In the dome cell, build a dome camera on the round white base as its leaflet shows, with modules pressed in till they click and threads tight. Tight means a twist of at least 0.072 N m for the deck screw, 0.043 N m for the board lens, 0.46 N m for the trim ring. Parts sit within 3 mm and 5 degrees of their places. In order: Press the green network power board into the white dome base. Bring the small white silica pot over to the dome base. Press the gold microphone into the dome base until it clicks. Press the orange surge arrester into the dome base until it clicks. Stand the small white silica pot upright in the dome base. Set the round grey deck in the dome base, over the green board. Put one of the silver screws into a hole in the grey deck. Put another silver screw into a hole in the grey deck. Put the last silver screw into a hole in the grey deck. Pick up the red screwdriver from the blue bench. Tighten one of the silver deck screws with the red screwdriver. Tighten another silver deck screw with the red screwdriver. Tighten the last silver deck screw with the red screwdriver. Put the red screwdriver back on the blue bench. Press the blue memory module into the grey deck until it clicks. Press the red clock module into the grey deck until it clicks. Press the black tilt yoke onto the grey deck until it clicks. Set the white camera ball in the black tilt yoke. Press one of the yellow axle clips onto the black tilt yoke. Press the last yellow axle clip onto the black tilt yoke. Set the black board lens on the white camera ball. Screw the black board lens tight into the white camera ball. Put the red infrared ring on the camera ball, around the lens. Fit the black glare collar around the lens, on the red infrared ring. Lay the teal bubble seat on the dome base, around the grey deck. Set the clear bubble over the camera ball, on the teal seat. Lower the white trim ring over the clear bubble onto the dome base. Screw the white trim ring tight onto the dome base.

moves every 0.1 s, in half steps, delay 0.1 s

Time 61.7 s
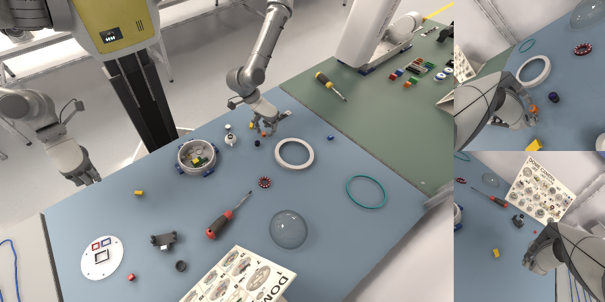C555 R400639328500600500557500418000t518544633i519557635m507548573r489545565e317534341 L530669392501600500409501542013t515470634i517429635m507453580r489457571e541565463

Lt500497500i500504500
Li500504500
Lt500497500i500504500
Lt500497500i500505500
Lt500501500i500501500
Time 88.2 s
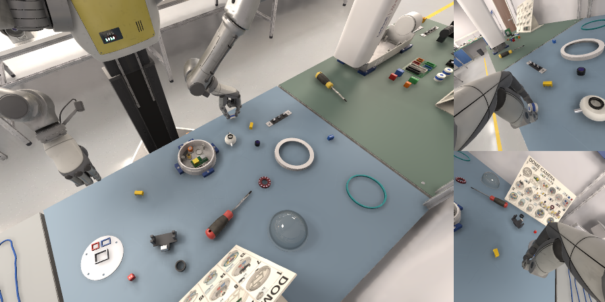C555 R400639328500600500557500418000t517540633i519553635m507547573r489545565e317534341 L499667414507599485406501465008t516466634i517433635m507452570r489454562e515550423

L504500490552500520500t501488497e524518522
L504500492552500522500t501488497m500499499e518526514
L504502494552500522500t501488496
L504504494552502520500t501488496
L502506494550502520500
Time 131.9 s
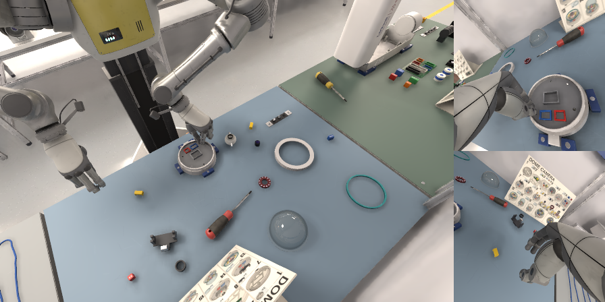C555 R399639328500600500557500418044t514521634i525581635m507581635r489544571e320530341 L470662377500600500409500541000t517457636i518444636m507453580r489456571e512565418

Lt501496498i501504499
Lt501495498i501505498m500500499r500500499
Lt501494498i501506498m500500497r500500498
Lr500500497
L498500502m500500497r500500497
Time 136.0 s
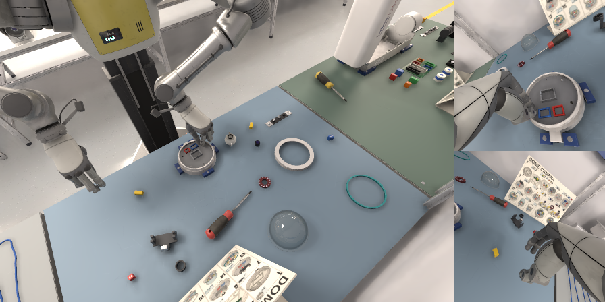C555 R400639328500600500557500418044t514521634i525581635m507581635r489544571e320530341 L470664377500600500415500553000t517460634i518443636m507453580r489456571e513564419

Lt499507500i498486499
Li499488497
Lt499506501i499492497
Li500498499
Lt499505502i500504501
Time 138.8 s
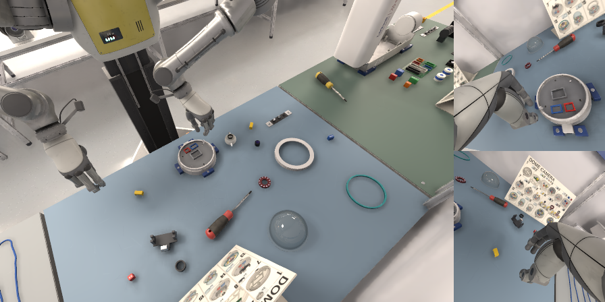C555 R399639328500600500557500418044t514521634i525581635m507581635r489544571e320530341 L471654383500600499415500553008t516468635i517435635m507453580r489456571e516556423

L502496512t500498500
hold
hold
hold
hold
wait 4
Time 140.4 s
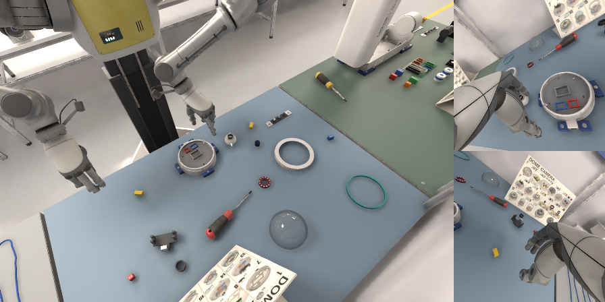C555 R399639328500600500557500418044t514521634i525581635m507581635r489544571e320530341 L472653386500600500415500553060t510500635i516396636m507453580r489456571e517555424

hold
hold
hold
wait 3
R518508502500492498500 Lt501495501i500506501
R536518502498484498500 Lt501492501i500509501
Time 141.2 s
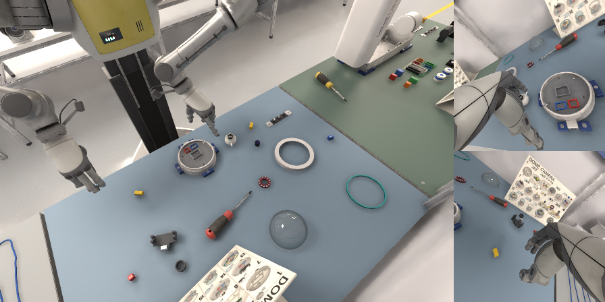C555 R399639328500600500557500418044t514521634i525581635m507581635r489544571e320530341 L472653386500600500415500553073t509510633i516388634m507453580r489456571e517555424

R558532500496474496500 Lt502490501i500511501
R576542498496466494500 Lt502490500i500510500
R586548498496460494500 Lt502491499i500510498
R590548498496458492500 Lt502491496i500511494
R590550498496458490500e568554476 Lt502491493i500510491
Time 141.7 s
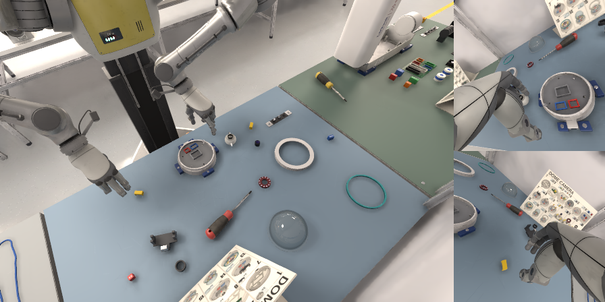C555 R416648327503600498575496434044t514521634i525581635m507581635r489544571e334537334 L472653386500600500415500553051t511496634i517404635m507453580r489456571e517555424

R586550498496458490500e558566478 Lt503490491i500510490
R578544498496462492500e554558484 Lt502490492i500509494
R568538498498468492500e550552488 Lt502490495i500510497
R556530498498474494500e546542492 Lt502491497i501510499
R544520498498480494500e544528496 Lt501494499i501511500
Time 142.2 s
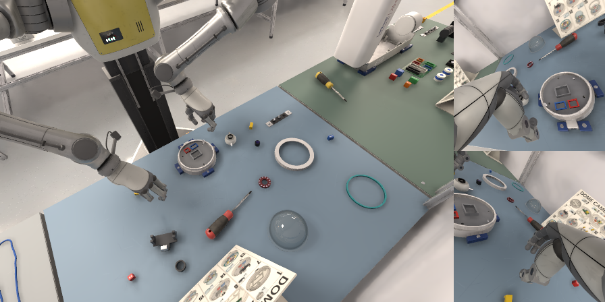C555 R437661326510600498593490465044t514521634i525581635m507581635r489544571e350550330 L472653386500600500415500553027t515480623i517421624m507453580r489456571e517556424

R530514500500486494500e536512500 Lt501496500i501505500
R516508502500492496500e526510500 Lt501497500i501505500
R508502502 Lt501496500
L500500502t501496500i500503500
R500498502 L500512502492492504500t501495500
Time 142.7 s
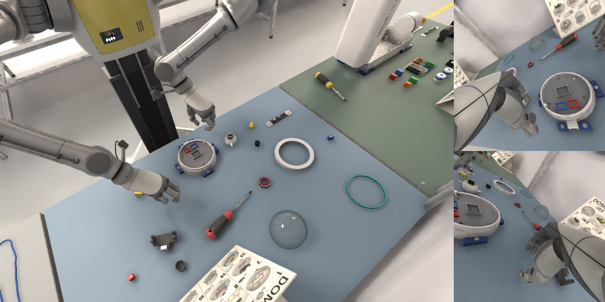C555 R445665325513599499596487476044t514521634i525581635m507581635r489544571e357553329 L472653386500600500415500553014t516472622i518431624m507453580r489456571e517555424

L500522500486484508500t501495500
L500522500484486510500t500498499i500503499
L500516502488490506500t500494498i501508497m500500498r500500498
L500506504494494504500t500499500i500501500m500500501r500501500
Li500498501m500500501r500500501
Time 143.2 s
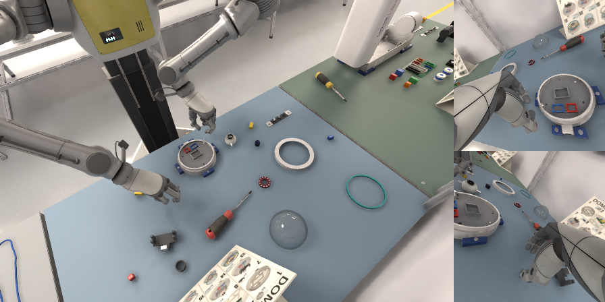C555 R445665325513599499596487475044t514521634i525581635m507581635r489544571e356553329 L472657385495599490410500545007t517467621i519435623m507453580r489456571e519561426

Lr500500501
L500500502
L500500502
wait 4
R500498504
hold
R500498504
hold
hold
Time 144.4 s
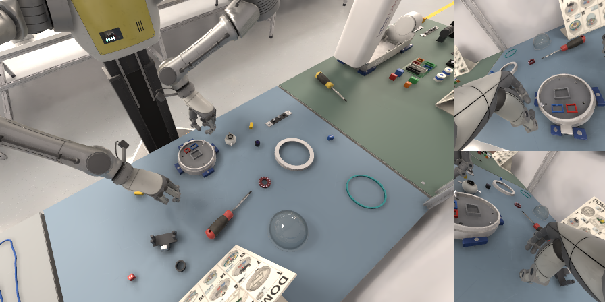C555 R445665325513599499596487475044t514521634i525581635m507581635r489544571e356553329 L472657385494599490410499544007t517466622i519433624m507453580r489457571e519562426

L498508484498500498500
L498518470
L498524472
L498522486
L500518496
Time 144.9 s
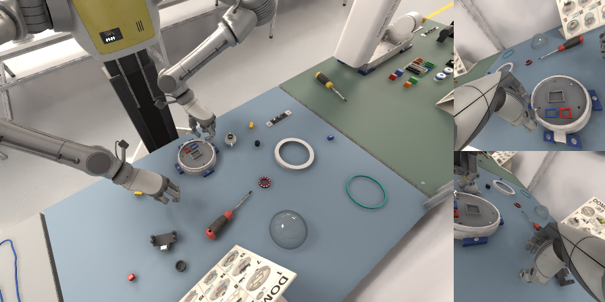C555 R445665325513599499596487475044t514521634i525581635m507581635r489544571e356553329 L471662380495599489410500544007t517466622i519433624m507453580r489457571e517564424

L500512502
hold
hold
hold
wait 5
L500502502
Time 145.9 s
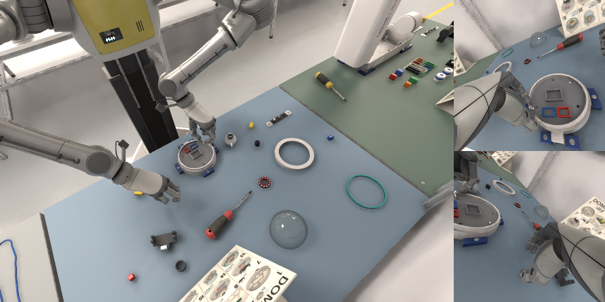C555 R445665325513599499596487475044t514521634i525581635m507581635r489544571e356553329 L471664379495599489410500544007t517466622i519433624m507453580r489457571e516567423

hold
hold
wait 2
Lt500497500i500504500
Lt501496500i500505500
Li500505500
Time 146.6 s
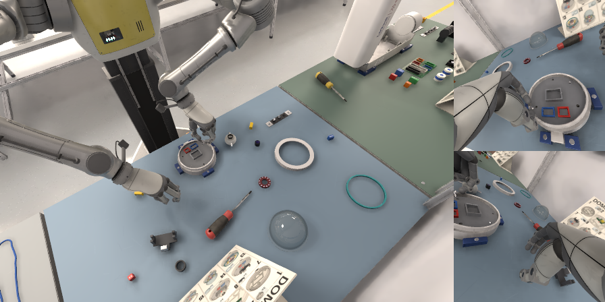C555 R445665325513599499596487475044t514521634i525581635m507581635r489544571e356553329 L471664379495599489410500544005t517465622i519435624m507453580r489457571e516567423

Lt501496500i501505500
Lt501496500i501505500
Lt501496501i501505500
Lt500496500i500505499
Lt500499499i500502498m500500499
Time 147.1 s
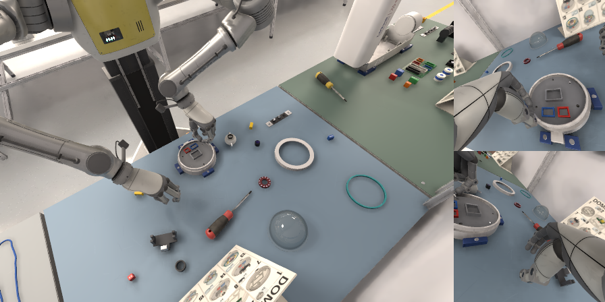C555 R445665325513599499596487475044t514521634i525581635m507581635r489544571e356553329 L471664379495599489410500544000t518460623i520441625m507453580r489457571e516567423

Lt500498498i500502498m500500497r500500497
Lt500496498i500503499m500500496
Lr500500497
Lm500500497r500500497
Lm500500497r500499497
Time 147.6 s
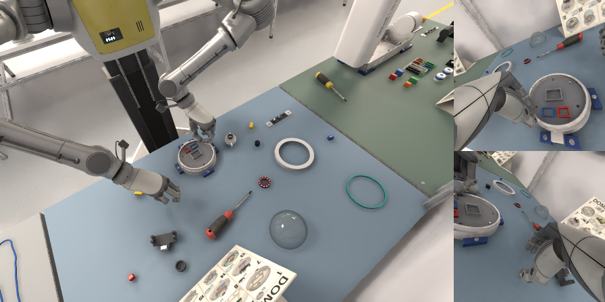C555 R445665325513599499596487475044t514521634i525581635m507581635r489544571e356553329 L471664379495599489410500544000t518460623i519443624m507453576r489456568e516567423

hold
hold
hold
hold
L500498504
L500496504
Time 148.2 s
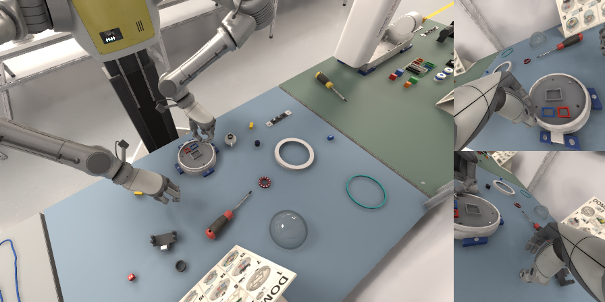C555 R445665325513599499596487475044t514521634i525581635m507581635r489544571e356553329 L471664379495599489410500544000t518460623i519443624m507453574r489456566e516567423

hold
L500496502
L500496502
hold
hold
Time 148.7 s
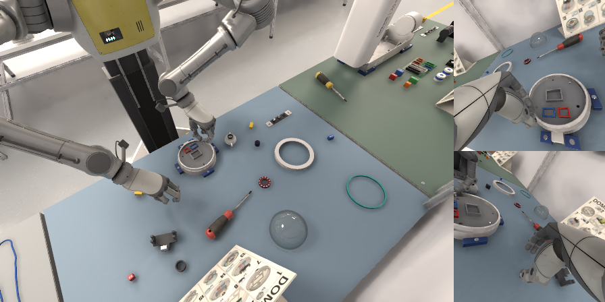C555 R445665325513599499596487475044t514521634i525581635m507581635r489544571e356553329 L471664379495599489410500544000t518460623i519443624m507453574r489456566e516567423

hold
L502496500504500504500
L502496498508500508500
L500496496508500510500
L500498498508500510500
L500498498510500510500
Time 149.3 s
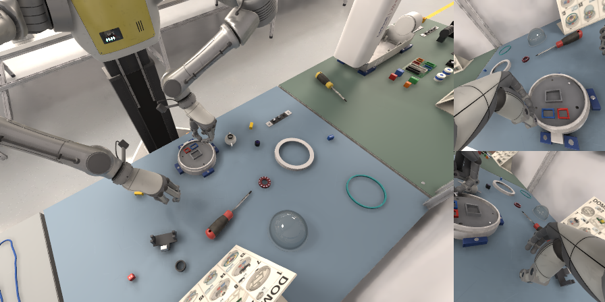C555 R445665325513599499596487475044t514521634i525581635m507581635r489544571e356553329 L471663379490599494410494544000t518460623i519443624m507453574r489456566e518566424

L502498496510500510500
L502498496508500512500
L500500496508500512500
L500500498508500510500
L502500498506500508500
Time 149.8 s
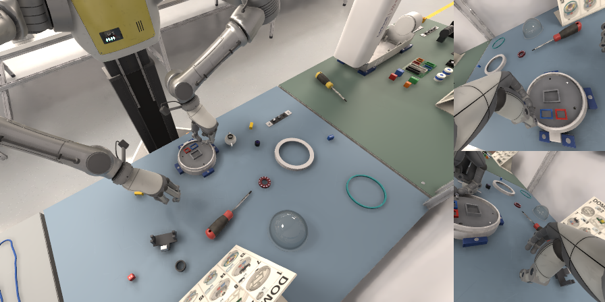C555 R445665325513599499596487475044t514521634i525581635m507581635r489544571e356553329 L471663377480598502411481542000t518460623i519443624m507453574r489456566e520565427

L500498500
hold
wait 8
L500500502
hold
L498502502
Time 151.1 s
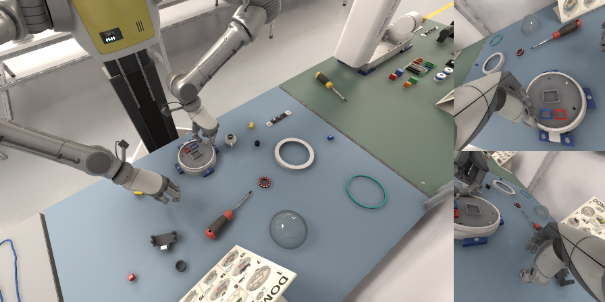C555 R445665325513599499596487475044t514521634i525581635m507581635r489544571e356553329 L471663377478597504412478542000t518460623i519443624m507453574r489456566e521565428

L498502502
L500502502
hold
L500502502
hold
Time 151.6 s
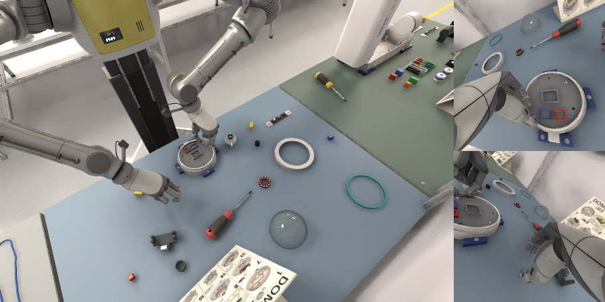C555 R445665325513599499596487475044t514521634i525581635m507581635r489544571e356553329 L471664377478597504412478542000t518460623i519443624m507453574r489456566e521566428

hold
hold
L500498504
L500500504502502500500
L500502504502504500500
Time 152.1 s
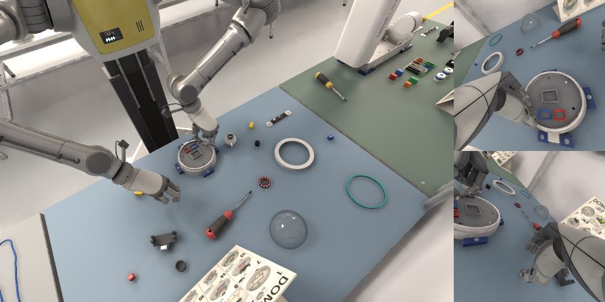C555 R445665325513599499596487475044t514521634i525581635m507581635r489544571e356553329 L471665377478597504412478542000t518460623i519443624m507453574r489456566e521566428

L500502502500508500500
L500500502498512500500
L500500502498514500500
L500500502500514500500
L500500502500512500500
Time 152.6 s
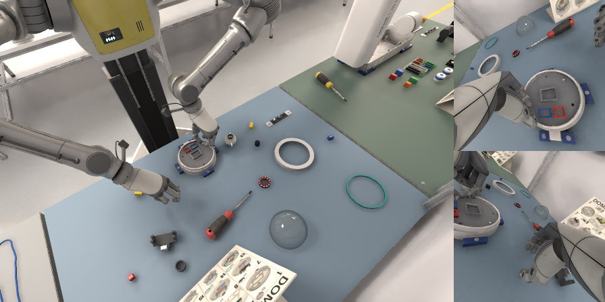C555 R445665325513599499596487475044t514521634i525581635m507581635r489544571e356553329 L471665377478597506416478549000t518460623i519443624m507453574r489456566e521566428

L500500502500508500500
hold
hold
hold
hold
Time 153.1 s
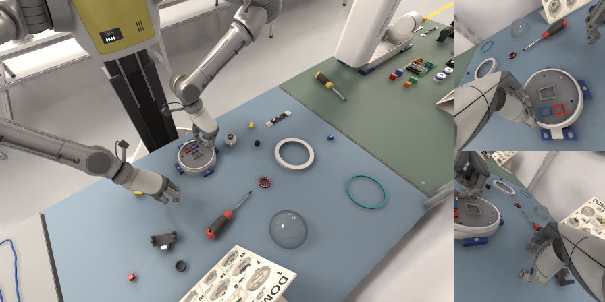C555 R445665325513599499596487475044t514521634i525581635m507581635r489544571e356553329 L471665377479597508419478554000t518460623i519443624m507453574r489456566e522565429

hold
hold
hold
Li500501500
Lt500498500
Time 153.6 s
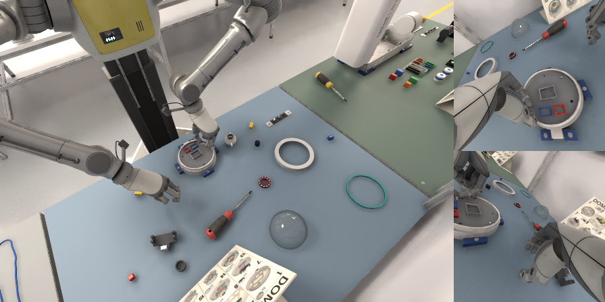C555 R445665325513599499596487475044t514521634i525581635m507581635r489544571e356553329 L471665377479597508419478554000t518460623i519443624m507453574r489456566e522566429

Lt500501500i500499500
hold
Lt500501500i500499500
Lt500502500i500498500
Lt499503500i499497500
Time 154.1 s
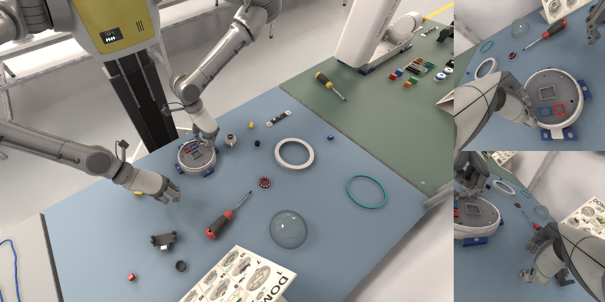C555 R445665325513599499596487475044t514521634i525581635m507581635r489544571e356553329 L471666377479597508419478554000t518461623i519442624m507453574r489456566e522566429

Lt499505500i499493500m500500502r500500501
Lt500503500r500501503
Lm500500502r500501504
Lm500500502r500501504
Lt500499499i500499500m500500502
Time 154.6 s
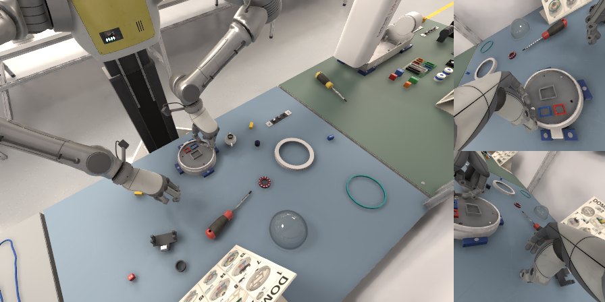C555 R445665325513599499596487475044t514521634i525581635m507581635r489544571e356553329 L471666377479597508419478554005t517465623i519435624m507453576r489457569e522566429

Lm500500502r500500502
Lm500500502
Lm500500502
L500496502m500500502
L500488502
L500478504
L500460504
